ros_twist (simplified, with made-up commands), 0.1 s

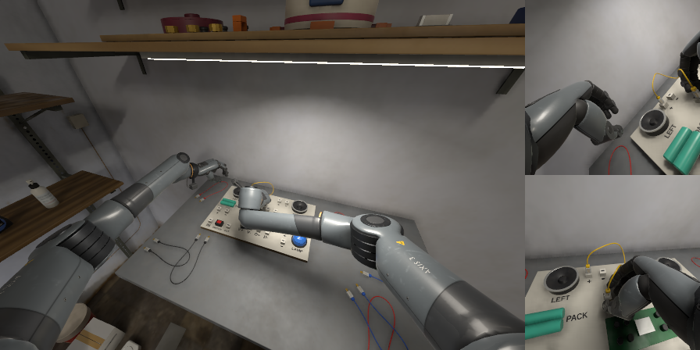R 700 40 905, 33 36 -87, 64 -76 -7, 21, tips 17 28 123, 25 67 125, 6 65 124, -13 40 66. L 796 192 982, 37 -34 -87, -62 60 -50, 23, tips 17 -27 123, 25 -67 125, 6 -66 124, -13 -40 67. Base. Head 0 36. Camera 138 0 1471, 81 0 -59, 0 -100 0

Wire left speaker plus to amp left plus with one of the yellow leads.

right_twist: {linear: {x: -0.005, y: -0.003, z: 0.020}, angular: {x: 0.00, y: 0.00, z: 0.00}}
right_gripper: {position: 0.023}
right_thumb: {thumb_x: 0.000, thumb_y: 0.000, thumb_z: 0.000}
right_index: {index_x: 0.000, index_y: 0.000, index_z: 0.000}
right_middle: {middle_x: 0.000, middle_y: 0.000, middle_z: 0.000}
right_ring: {ring_x: 0.000, ring_y: 0.000, ring_z: 0.000}
left_twist: {linear: {x: 0.000, y: 0.000, z: 0.000}, angular: {x: 0.00, y: 0.00, z: 0.00}}
left_gripper: {position: 0.023}
left_thumb: {thumb_x: 0.000, thumb_y: 0.000, thumb_z: 0.000}
left_index: {index_x: 0.000, index_y: 0.000, index_z: 0.000}
left_middle: {middle_x: 0.000, middle_y: 0.000, middle_z: 0.000}
left_ring: {ring_x: 0.000, ring_y: 0.000, ring_z: 0.000}
cmd_vel: {linear: {x: 0.000, y: 0.000}, angular: {z: 0.00}}
head: {pan: 0.00, tilt: 0.00}
